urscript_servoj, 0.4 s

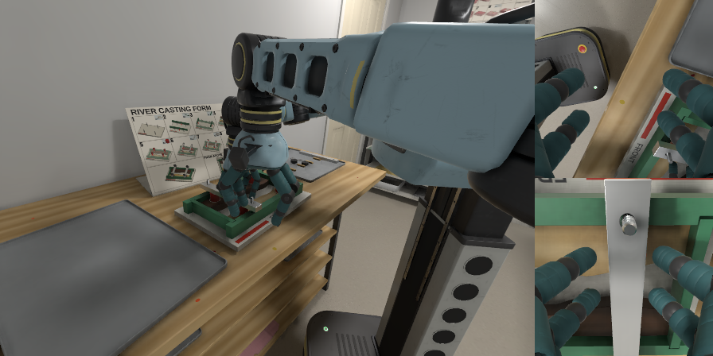R joints 75 8 -79 81 72 -96 12, 470 30 79, 2 0 -100, 52 86 1, 39, tips 18 -27 131, 19 28 131, -19 28 131, -19 -27 131. L joints 97 67 -88 124 -83 95 45, 393 238 171, 0 0 -100, 98 -22 0, 56, tips 19 36 131, 19 -36 131, -19 -36 131, -19 36 131. Torso joints 705. Base. Camera 351 587 376, 8 -92 -39, -99 -10 4
servoj([1.3014, 0.1419, -1.3759, 1.4148, 1.2610, -1.6720, 0.2011]) # right
rq_move(165) # right
set_thumb([0.018, -0.027, 0.131]) # right
set_index([0.019, 0.028, 0.131]) # right
set_middle([-0.019, 0.028, 0.131]) # right
set_ring([-0.019, -0.027, 0.131]) # right
servoj([1.6936, 1.1637, -1.5381, 2.1579, -1.4507, 1.6640, 0.7787]) # left
rq_move(128) # left
set_thumb([0.019, 0.036, 0.131]) # left
set_index([0.019, -0.036, 0.131]) # left
set_middle([-0.019, -0.036, 0.131]) # left
set_ring([-0.019, 0.036, 0.131]) # left
set_torso([0.705])
set_base([0.000, 0.000, 0.0000])

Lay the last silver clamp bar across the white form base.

servoj([1.3446, 0.1413, -1.3640, 1.4235, 1.3006, -1.6998, 0.2112]) # right
rq_move(163) # right
set_index([0.019, 0.029, 0.131]) # right
set_middle([-0.019, 0.029, 0.131]) # right
set_ring([-0.019, -0.028, 0.131]) # right
servoj([1.6950, 1.1635, -1.5371, 2.1575, -1.4490, 1.6657, 0.7788]) # left
rq_move(127) # left
set_index([0.019, -0.037, 0.131]) # left
set_base([0.000, 0.000, 0.0004])
